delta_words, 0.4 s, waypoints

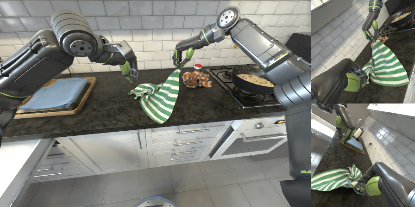R 106 215 496, -19 98 9, -92 -21 34, 0, tips 16 40 124, 21 50 126, 4 53 127, -12 47 122, -27 49 109. L -90 218 381, 8 98 18, -41 20 -89, 0, tips 14 -43 124, 22 -52 126, 4 -50 125, -13 -50 122, -28 -53 109. Base. Head -5 42. Camera 1357, 0 67 74, 100 0 0

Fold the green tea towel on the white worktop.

R right 7 down 14 away 28 tipleft 1 open 1t504534482i498479490m500488494r500500500l499501500 L right 18 down 23 away 2 tipnear 2 cw 1 tipleft 1 open 50t500533501i500469501m500474501r500472500l500470500 B500500500 E499500
